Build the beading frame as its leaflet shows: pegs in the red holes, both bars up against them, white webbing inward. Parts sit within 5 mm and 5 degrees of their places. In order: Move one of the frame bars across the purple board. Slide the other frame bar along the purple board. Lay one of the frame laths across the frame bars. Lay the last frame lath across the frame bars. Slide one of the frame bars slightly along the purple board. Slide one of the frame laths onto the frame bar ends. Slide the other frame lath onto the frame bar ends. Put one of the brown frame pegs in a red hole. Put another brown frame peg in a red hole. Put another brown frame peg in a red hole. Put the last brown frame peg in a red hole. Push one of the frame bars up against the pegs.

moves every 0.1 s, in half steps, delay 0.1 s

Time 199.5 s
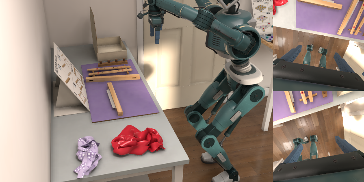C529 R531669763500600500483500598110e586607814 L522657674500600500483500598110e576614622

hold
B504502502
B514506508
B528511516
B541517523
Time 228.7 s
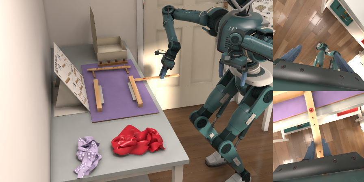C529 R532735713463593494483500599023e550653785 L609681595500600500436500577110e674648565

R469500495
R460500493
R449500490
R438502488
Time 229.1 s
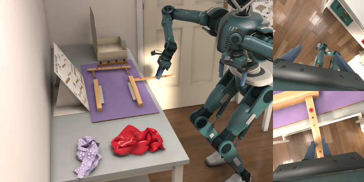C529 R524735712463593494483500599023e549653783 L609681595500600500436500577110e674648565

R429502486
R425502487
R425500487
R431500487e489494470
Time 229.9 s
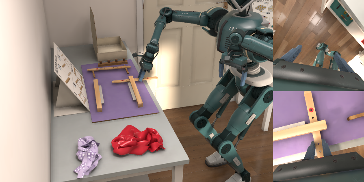C529 R496735707464593494483499599023e545653772 L609680595500600500436500577110e674648565

R482500497
R491500498
hold
hold
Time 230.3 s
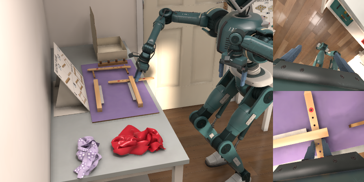C529 R493735706463593494483499599023e545654771 L609680595500600500436500577110e674649565

R500500500500500500510
hold
hold
hold
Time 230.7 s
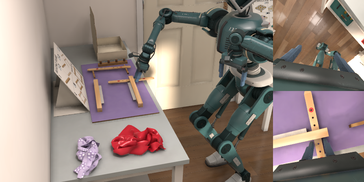C529 R493735706463593494483499599033e545654771 L609681595500600500436500577110e674649565

hold
hold
hold
hold
R497482503
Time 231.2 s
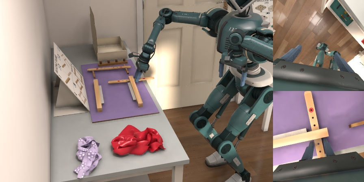C529 R493735706463593494483499599033e545654771 L609681595500600500436500577110e674649565

R490464509
R474452531
R452454554499502504504
R430470580498502509500
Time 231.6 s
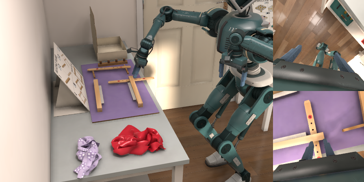C529 R489728711463593494483499599033e546651773 L609681595500600500436500577110e674649565

R417488592499504511503
R409498601499504511500
R409498601498504513500
R416502596498504513500
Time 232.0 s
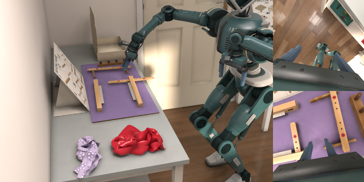C529 R472725731456590494486499599040e549652781 L609681595500600500436500577110e674649565

R427506583498502509500
R441512566500502506500
R458514546501500504503
R478508525501500502500
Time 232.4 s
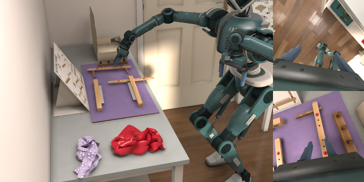C529 R458727747451587494488499599040e549657783 L609681595500600500436500577110e674649565

R492502509
R498500501
hold
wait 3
R500518500e496500493
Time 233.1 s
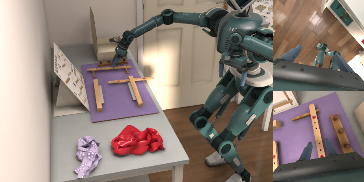C529 R456727750450587494487499599043e549658782 L609681595500600500436500577110e674649565

R500534500
R500536500
R502528499500500500473
R500516500
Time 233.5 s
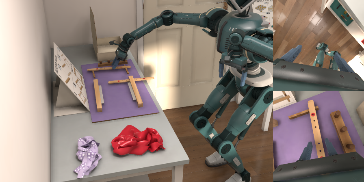C529 R456734750450587494487499599043e548660780 L609681595500600500436500577110e674649565

hold
hold
hold
hold
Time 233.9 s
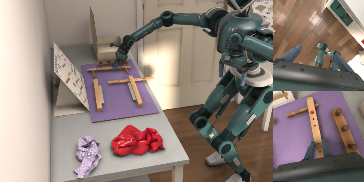C529 R456735750450587494487499599023e548661780 L609681595500600500436500577110e674649565

R503482497
R510462491500500500490
R531450470
R552454445
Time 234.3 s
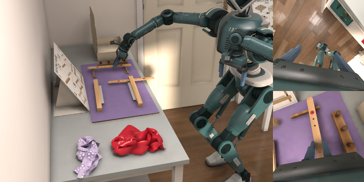C529 R457730748450587495488499599023e549659781 L609681595500600500436500577110e674649565

R572472422
R589492406499498498500
R595504400
R597506400
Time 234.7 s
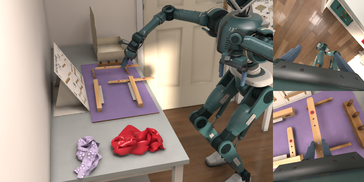C529 R476725728450587494487499599023e550652784 L609681595500600500436500577110e674649565

R597506400e486486469
R597504400500498500500
R595504400
R595504400
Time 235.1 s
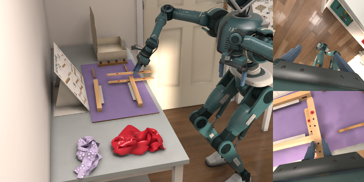C529 R496726706450586494486499599023e546650775 L609681595500600500436500577110e674649565

R595504400
R597506400499498498500
R595506400e484502405
R593506401500498500500
